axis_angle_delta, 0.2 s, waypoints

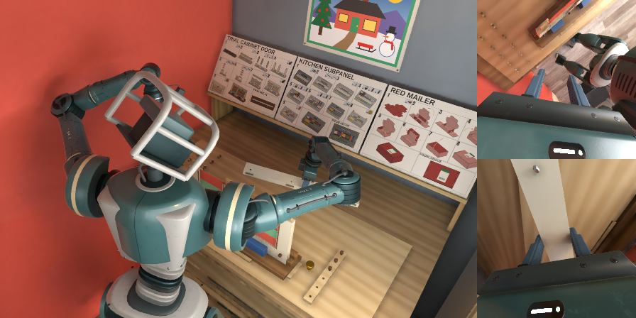R 521 -367 166, 8 13 -99, -100 0 -8, 49. L 353 128 413, -11 -19 -98, -95 -28 16, 45. Base. Camera -657 -390 1154, 77 19 -61, 26 -96 3

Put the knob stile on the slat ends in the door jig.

right position: -0.8 4.3 3.1; rotation: 0.36 -0.35 0.86 8.1; gripper: 4.0
left position: 2.1 -0.5 1.3; rotation: -0.42 0.46 0.78 9.0
base: 0.0 0.0 0.0
